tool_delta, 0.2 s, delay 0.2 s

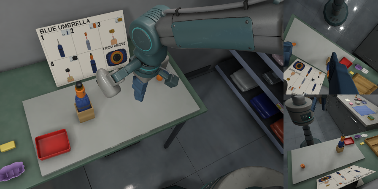R 60 553 335, 0 100 0, -72 0 -69, 90. Base. Camera 1015, 10 85 52, 99 -12 0

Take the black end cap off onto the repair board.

R493501503500501500500 B573505500
